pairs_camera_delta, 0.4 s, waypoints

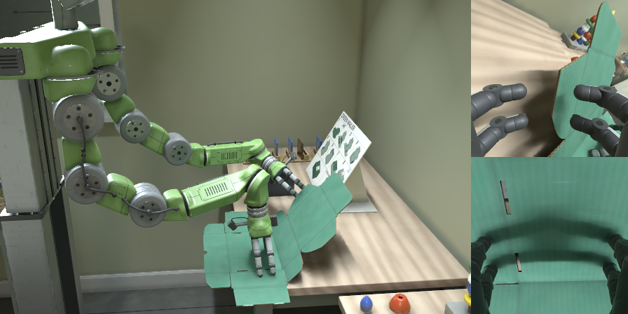R 83 301 1515, 12 93 34, -7 -34 94, 126, tips 19 -74 147, 18 75 146, -18 74 147, -18 -74 147. L 225 123 1725, 60 57 -55, -42 -36 -83, 46, tips 18 32 131, 18 -31 130, -18 -31 131, -18 31 131. Base. Camera 1599, -2 -94 -34

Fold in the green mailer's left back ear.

R: position x=-4 y=+12 z=+3 rotation rx=+0.1 ry=-0.1 rz=+0.0 grip=-8 thumb thumb_x=+0 thumb_y=+14 thumb_z=+4 index index_x=+0 index_y=-20 index_z=+6 middle middle_x=+0 middle_y=+0 middle_z=+0 ring ring_x=+0 ring_y=+0 ring_z=+0 | L: position x=-10 y=+12 z=+4 rotation rx=+3.3 ry=-0.2 rz=+0.5 grip=-1 thumb thumb_x=+0 thumb_y=-1 thumb_z=-1 index index_x=+0 index_y=+0 index_z=+0 middle middle_x=+0 middle_y=+1 middle_z=+0 ring ring_x=+0 ring_y=+0 ring_z=+0 | base forward=+0 left=+0 turn_left=+0.0
